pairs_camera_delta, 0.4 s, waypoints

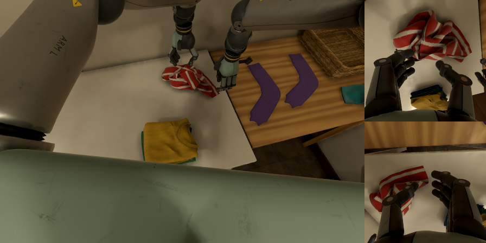R 177 -174 724, -3 44 90, 28 86 -42, 27, tips 0 -23 145, 23 21 147, 0 22 147, -23 22 147. L 5 -272 722, 0 44 90, 95 29 -14, 45, tips 0 32 145, 23 -31 146, 0 -31 146, -23 -30 146. Base. Head 6 64. Camera 1494, 0 -43 -90

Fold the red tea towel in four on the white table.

R: position x=-11 y=-14 z=+26 rotation rx=+0.8 ry=-6.4 rz=-13.2 grip=-1 thumb thumb_x=+0 thumb_y=+0 thumb_z=+0 index index_x=+0 index_y=+0 index_z=+0 middle middle_x=+0 middle_y=+0 middle_z=+0 ring ring_x=+0 ring_y=+0 ring_z=+0 | L: position x=-20 y=-14 z=+21 rotation rx=+0.1 ry=+2.3 rz=+4.9 grip=+1 thumb thumb_x=+0 thumb_y=+1 thumb_z=-1 index index_x=+0 index_y=+0 index_z=+0 middle middle_x=+0 middle_y=+0 middle_z=+0 ring ring_x=+0 ring_y=+0 ring_z=+0
